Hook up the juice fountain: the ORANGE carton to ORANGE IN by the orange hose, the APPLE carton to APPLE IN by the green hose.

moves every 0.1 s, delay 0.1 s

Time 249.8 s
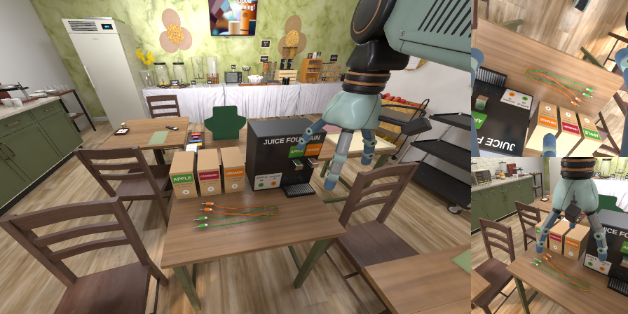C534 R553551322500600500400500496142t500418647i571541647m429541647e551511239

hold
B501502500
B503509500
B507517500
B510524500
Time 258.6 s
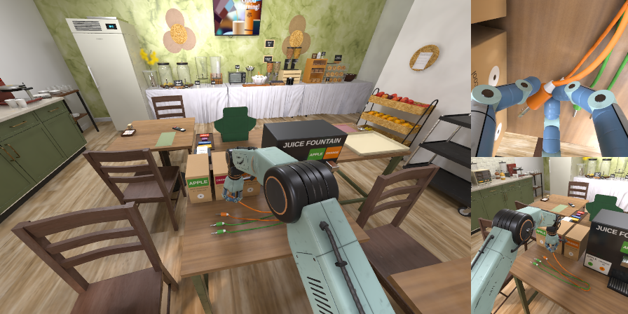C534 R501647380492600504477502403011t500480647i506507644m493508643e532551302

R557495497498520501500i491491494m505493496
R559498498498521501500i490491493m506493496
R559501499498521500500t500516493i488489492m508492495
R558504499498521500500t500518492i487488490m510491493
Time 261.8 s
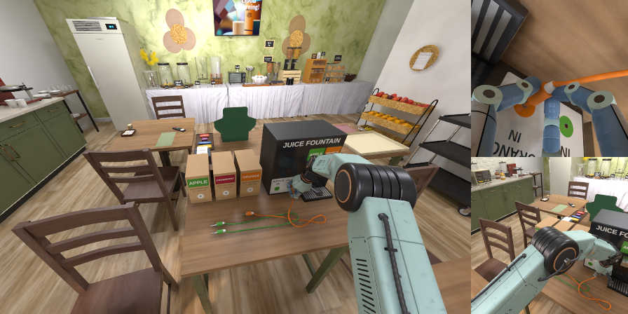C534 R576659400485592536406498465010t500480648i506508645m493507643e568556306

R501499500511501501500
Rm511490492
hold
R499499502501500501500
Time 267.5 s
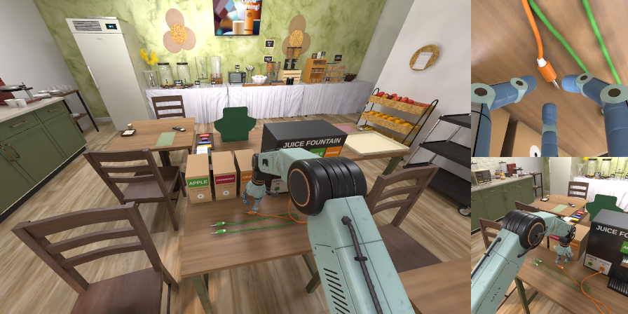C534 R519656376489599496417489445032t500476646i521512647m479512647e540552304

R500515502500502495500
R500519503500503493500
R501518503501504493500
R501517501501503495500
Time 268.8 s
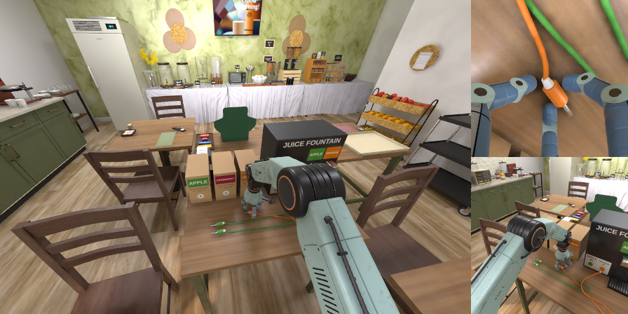C534 R520669377500600497414499449029t500478646i520511647m481511647e537559308

Rt500504500i495498500m505497500
R500502500t500504500i495498500m505497500
R500503500t500504501i499500500m500500499
Rt500504500
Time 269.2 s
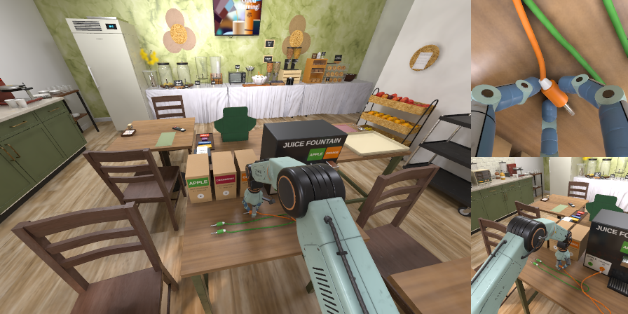C534 R520669378500600497414499449022t500482647i518510648m483509647e537560308

Rt500500499i496498498m503499499
Rt500505497i488493495m511494496
R500502499t500511494i481488489m518490491
Rt500515493i477487487m521489489
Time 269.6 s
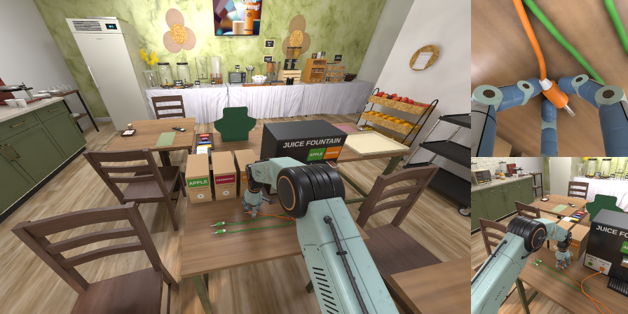C534 R520669378500600497414499449017t500484645i516509647m486505645e537560308

R500501500m518494490
R500495500i479486488m514500494
R499488500m512504496
R499483500i480482487m513505496
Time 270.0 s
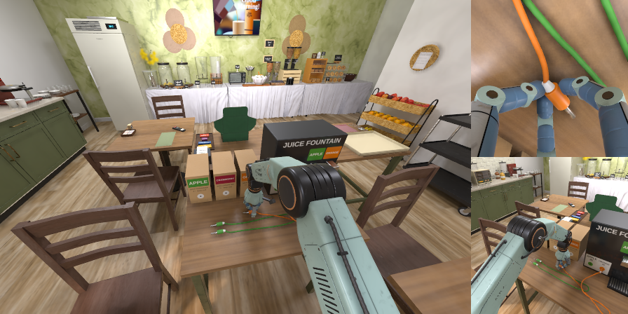C534 R520667378500600497414499449011t500488644i516511647m491500642e537558308

R500481500t500510495i480481486
R500480500
R500482500i480481485m513505495
R500489500
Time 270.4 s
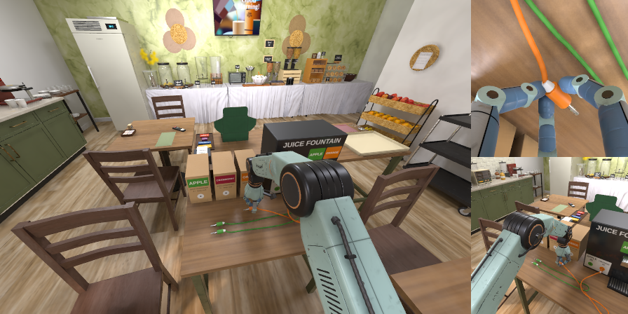C534 R520659378500600497414499449011t500488644i517510648m491501643e538554305

Rt501509495m513506496
Rt500511494i475487485m513495492
hold
hold
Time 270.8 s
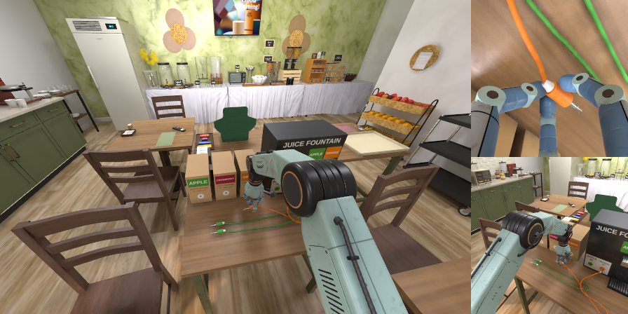C534 R520658378500600497414499449011t500488644i517511648m492501642e538554305

hold
hold
hold
hold
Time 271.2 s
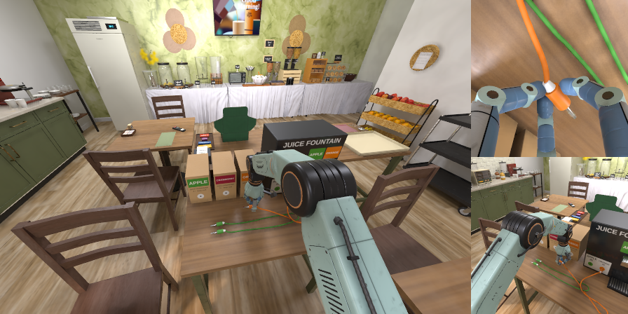C534 R520658378500600497414499449011t500488644i516512647m491499642e538554305

R500493501500505498500
R500487501501511497500
R501489501503518496500
R502493501504523494500
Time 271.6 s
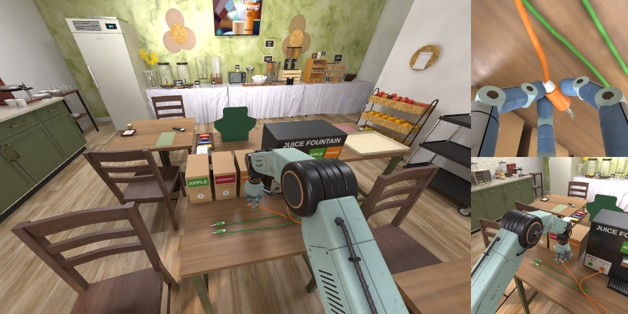C534 R521654378504600499407503464011t500488644i516512647m491499642e537552304

R501497502505527493500
R501500502506530493500
R502502502507532494500
R502503503508532494500
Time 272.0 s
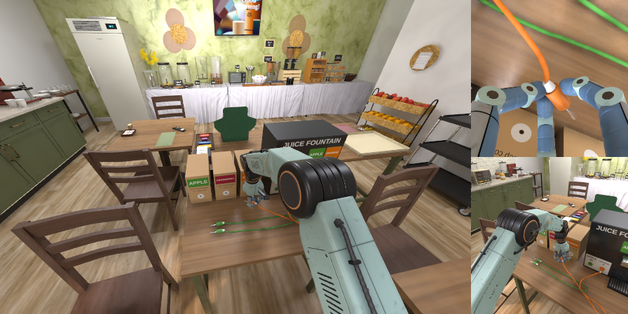C534 R522654379514599503401513508011t500488644i516512647m491499642e535551303

R501504504509531494500i478484486m514498493
R501505504510530495500
R501506504510529496500
R501506505510527496500
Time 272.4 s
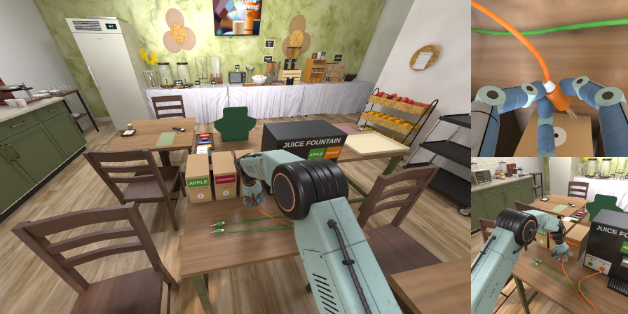C534 R523656381524597508417516553011t500488644i516512647m491499642e532553303

R501506506510524496500
R500506506509520497500
R500506508507515498500
R499504510505511499500
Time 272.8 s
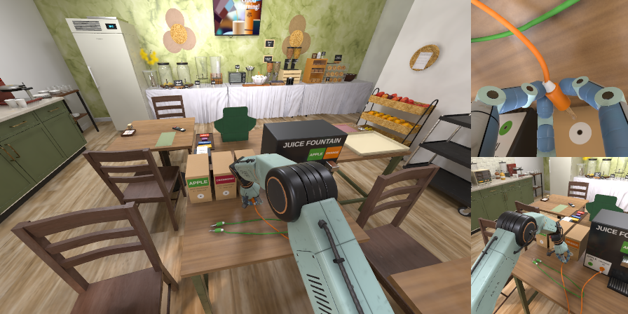C534 R523658384531594512438511578011t500488644i516512647m491499642e529557305

R499503506
R500501502501502500500
hold
hold
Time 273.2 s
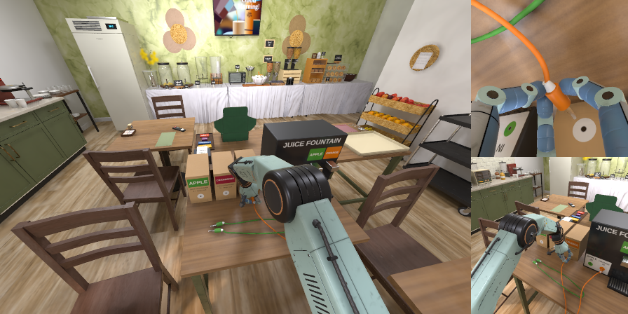C534 R523659386532594513442509581011t500488644i516512647m491499642e529559306

R499499505
R499499510499499499500
R500500512498499499500
R500500511
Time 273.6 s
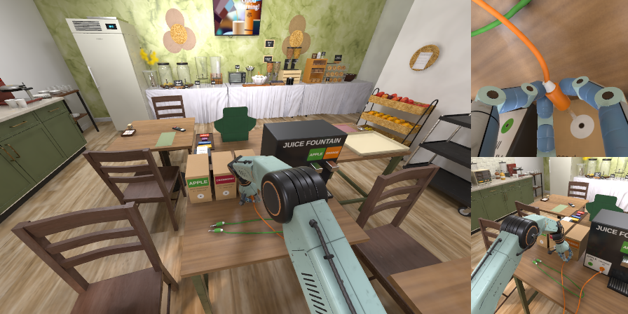C534 R523659389533594512442511581011t500488644i516512647m491499642e528563308

R499500509i479483486m514499493
R499499508
R499500507
R499500508501499500500
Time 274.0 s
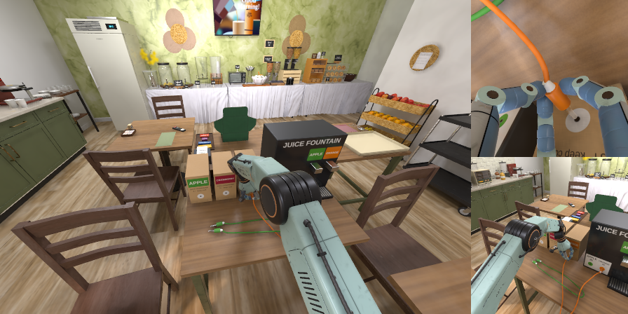C534 R523659393533594511442511580011t500488644i516511647m491499642e528567310

R499500507508497502500
R500501505516494503500
R500499501518493503500
R500499500518494503500
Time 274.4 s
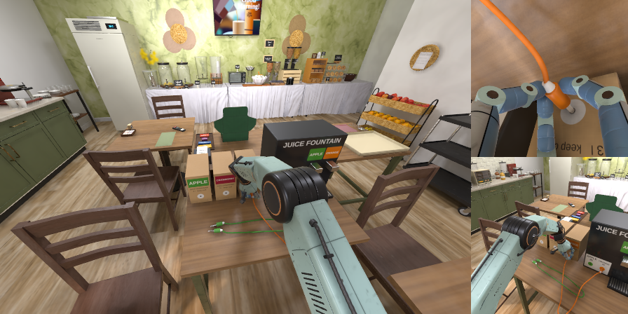C534 R522659395529591531436494577011t500488644i517510647m491499642e529558306

R500499500518494503500
R499500499516494503500i476488486
R498500499509496503500
hold
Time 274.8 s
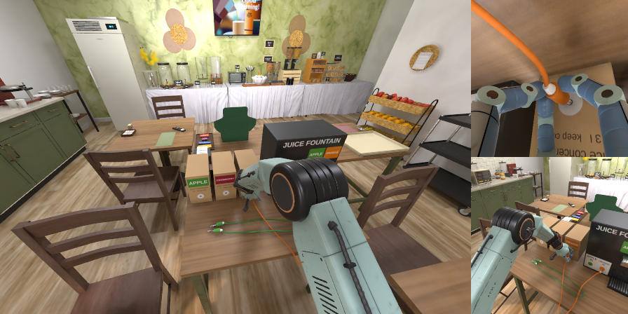C534 R522659395522583551431476568010t500489643i517509647m492499642e531550301

R500499502501499500500
hold
Ri475489486
R499500502500501499500t500513493i471486482m517497490
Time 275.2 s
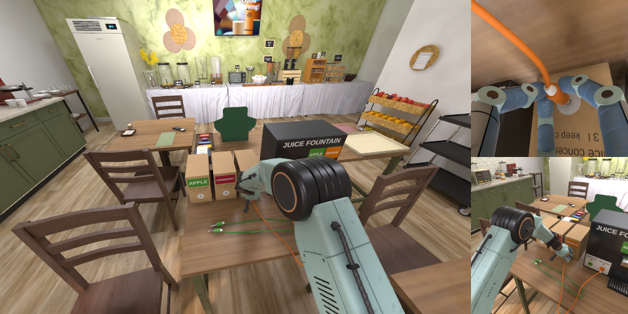C534 R522659395521583552430476568010t500489643i517509647m492499642e532550301

R498500504500501493500t500521486i461481469m527491479
R497500506500501486500t500523485i460480467m528490477
R496500507501501483500
R497500507502501482500
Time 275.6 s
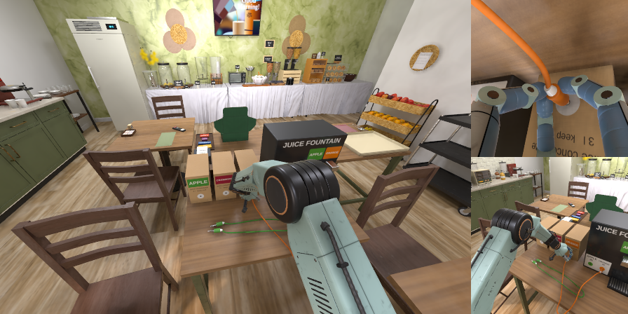C534 R522659396535578551428488568008t500490643i516510647m492498641e527555303

R497500505503501481500m528491478
R496500506504501483500
R498499507502501495500
R500498507500500509500
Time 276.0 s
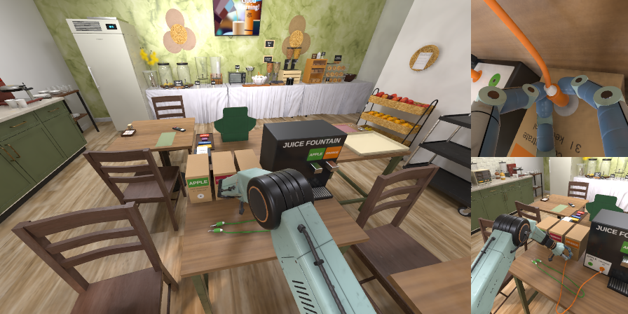C534 R521659398550569553428499569009t500489643i516509647m493497641e521561305

R501499508498500516500
R501498509497500517500
R501498510497500518500i462478468m527491478
R501499509498500517500
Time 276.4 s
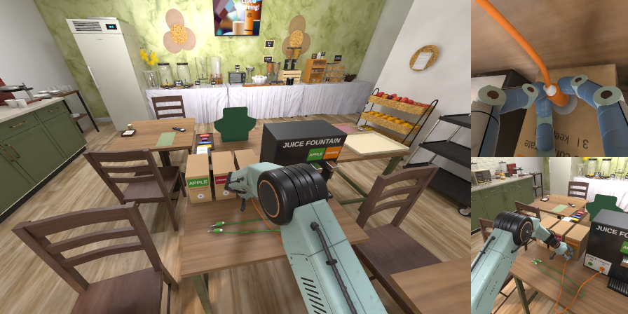C534 R521659399531581549429485569009t500489643i516509647m493497641e528556304

R500499508500500505500
R498499507502500491500
R496499506503500485500
R497499506504500485500
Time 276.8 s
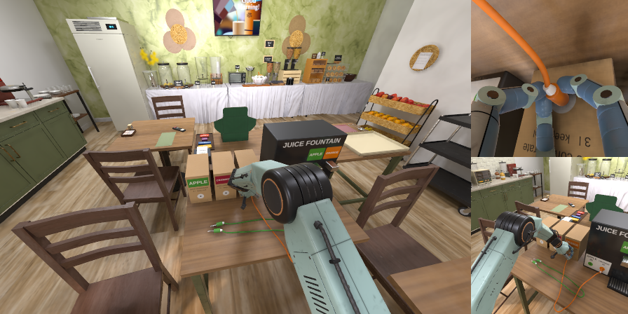C534 R521659400535579550428488569009t500489643i516508647m493497641e526558305

R498499506503500491500
R498499506
hold
hold
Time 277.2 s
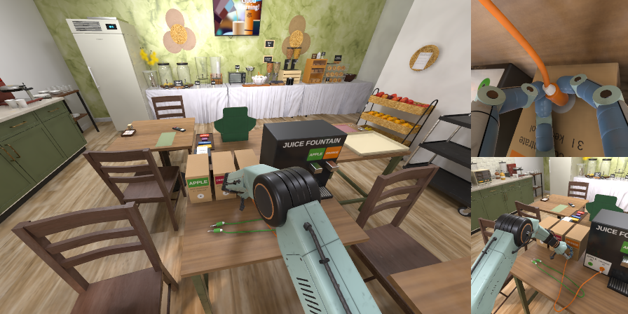C534 R521659401541575552428492569009t500488644i516508647m493496641e524560305

R500499502
R500499500
R500499498
R500499498
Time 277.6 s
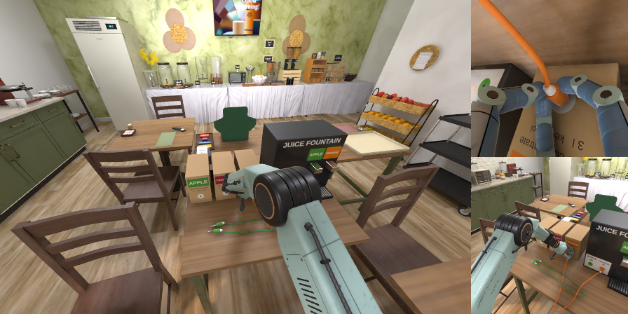C534 R521659400541575552427492568009t500489643i516509647m492497641e524559304

R500499498500501499500
hold
hold
R500498498t500517489i469482477m521492484
R499496497500500500500t500506497i488493495m508497496
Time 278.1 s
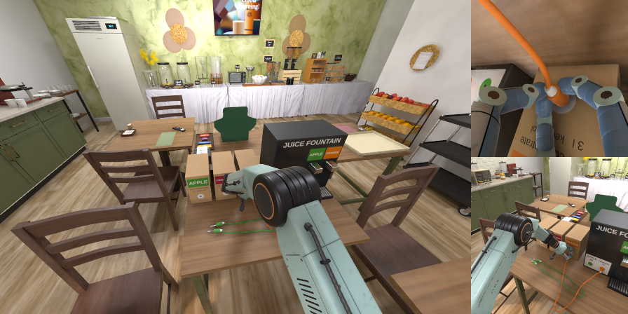C534 R521659399542575552428492569009t500490643i516510647m492497641e524559304

R494490491498498500500t500499500i501500500m499500500
R487482484495496499500t500497500i502501500m498501500
R480478478490491498500t500495500i504502499m496503500
R476480475484484497500t500491502i506503500m491509503
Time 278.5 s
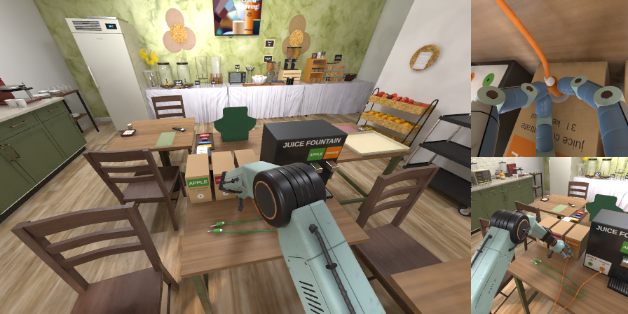C534 R516653394539578549422499563013t500487643i517511647m490498641e523553300

R474484475481479497500t500491502i504502499m491511504
R474487476479477498500t500493502m492510504
R475491477479475499500m495507503
R476494478479473500500t500498501m497504502
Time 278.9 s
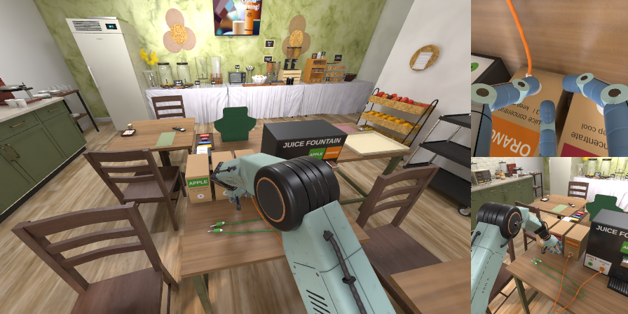C534 R504647383527589537406516531029t500478646i521513646m481509645e523546295

R476496478480471501500t500498501i500499500m498503501
R476498479481470503500
R477500480481469504500
R477503481482468505500
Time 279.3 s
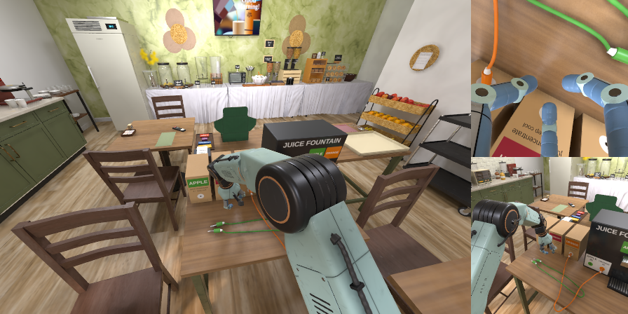C534 R493646373512597519403515482032t500476647i521512646m480512646e523545294

R478505482485469507500
R478507482487470509500
R482510485489474508500
R485514487491478508500
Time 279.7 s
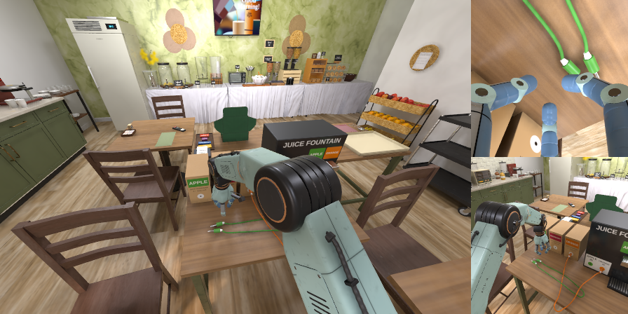C534 R484649365497600502419499441032t500476647i521512646m480512646e523547296

R489518491493484506500
R494518495496489504500
R497512497498494503500
hold
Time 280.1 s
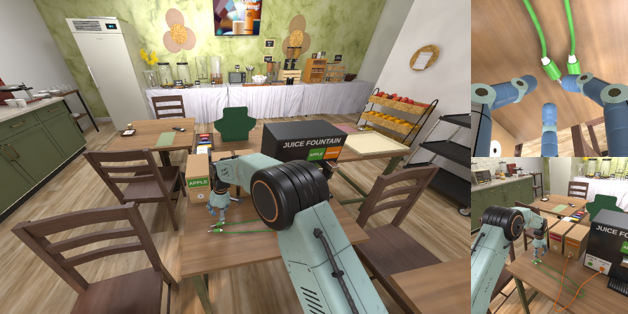C534 R480656361491599494432489428032t500476647i521512646m479512646e522551298

hold
hold
R500508501t500499500i501501500m499501500
R500515501500500499500
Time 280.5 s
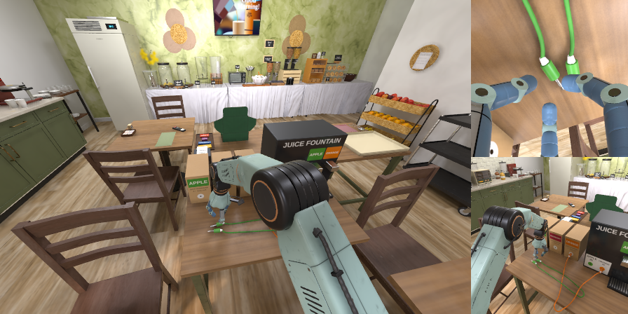C534 R480657362491599494432489428032t500476647i521512646m479512646e522552299

R500519501501500498500
R500519501501500498500
R500517500
R500513500
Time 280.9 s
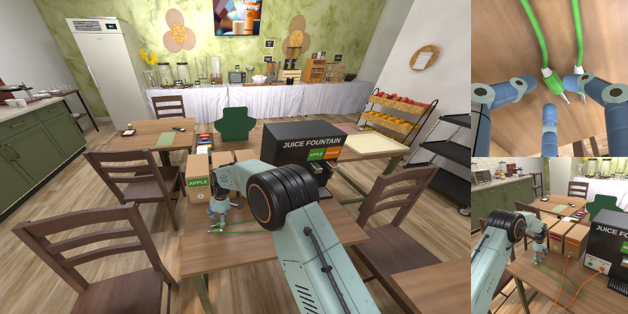C534 R480665362493600494432491428034t500475647i522513646m479513647e520556301

R501511500
R501507500
R500503500
hold
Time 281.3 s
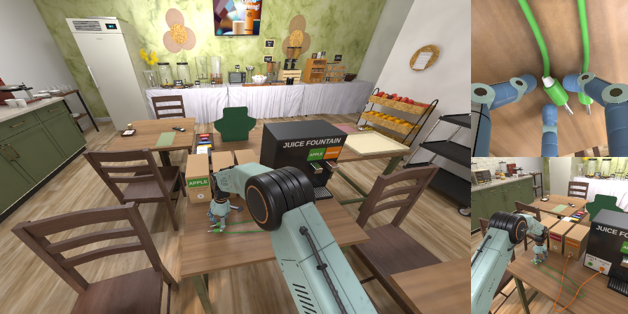C534 R480668362493600494432491428034t500475647i522512646m479513647e520558302

hold
hold
hold
R500501500t500505500i496498500m504497500
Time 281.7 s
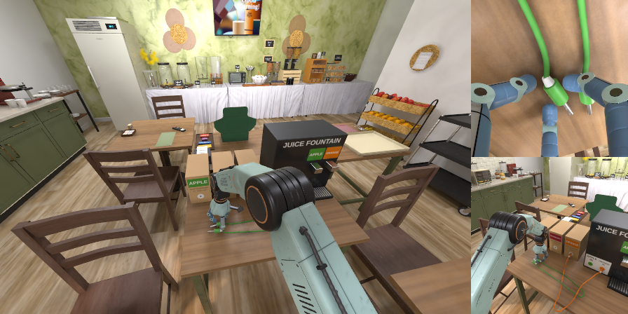C534 R480668362493600494432491428034t500475647i522512646m479513647e520558302

R500502500
R500503500t500505500i496498500m504497500
R500503500t500505500i496498500m504497500
R500504500i496498500m504498500
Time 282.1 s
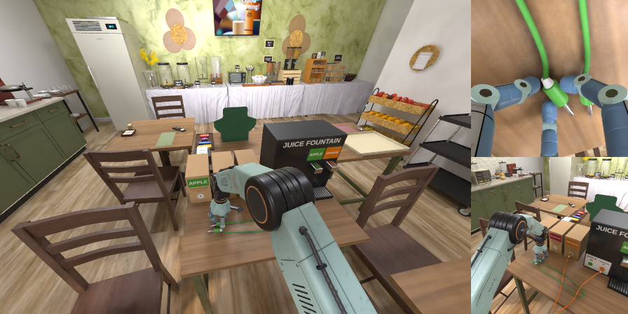C534 R480669362493600495432491428024t500481646i518511647m482510647e520558302

Rt500504500i498499500m505498500
R500504499t500504501i501500500m500501500
hold
Rt500501499i493496497m506497497
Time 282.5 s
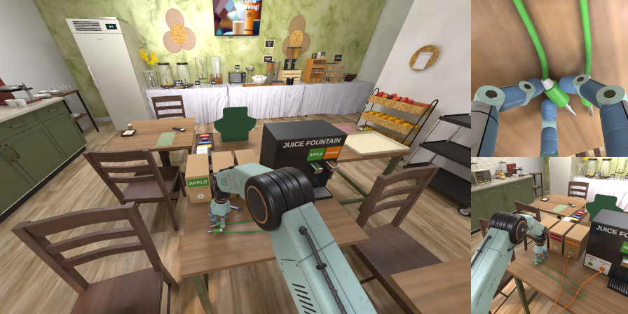C534 R481669362493600495431492428021t500485647i519511647m484509647e520558302

Rt500506496i485491493m514492493
Rt500512493i478487488m521488488
R499502499t500513493i478488487m519491489
R499496500i478488487m516497493
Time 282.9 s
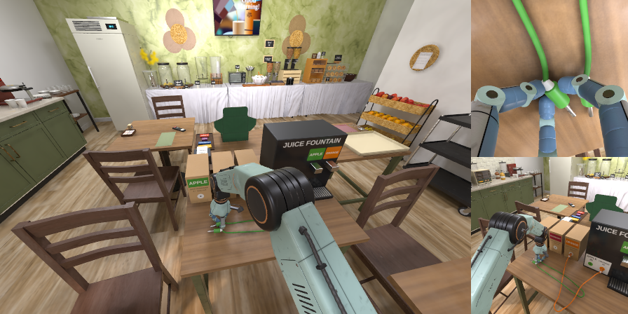C534 R481669362493600494432491428011t500488645i517510646m491500643e520558302

R499490500i480487488m512502496
R500483500i479485487m513503496
R500480500i480484486m513504495
R500480500
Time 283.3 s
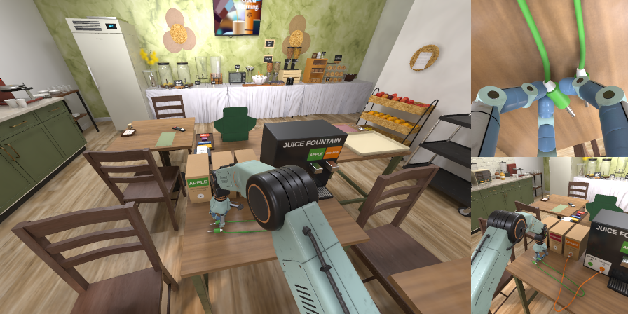C534 R480663362493600494432491428011t500488644i516511647m491501643e520555301

R500483500i481484487m514504495
R500490500
R500497500i480483487m514506496
Rt500511494i478487487m515495491
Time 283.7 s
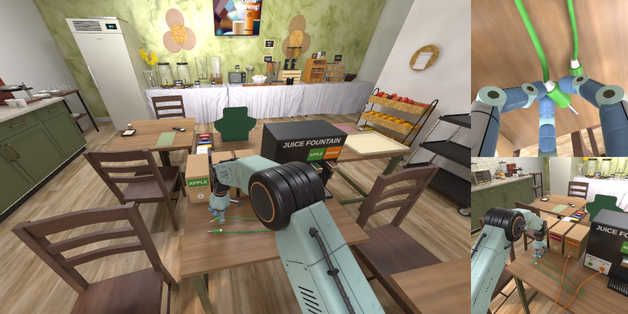C534 R480658362493600494432491428011t500489644i518510647m492502643e521553299

hold
hold
hold
hold
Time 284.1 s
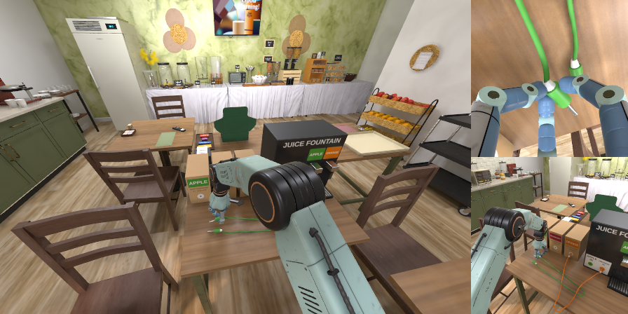C534 R481658362493600494432491428010t500489644i517510647m492500642e521553299

R504488501500502500500
R511477502500507500500
R526474503500516500500
R539478506500524500500
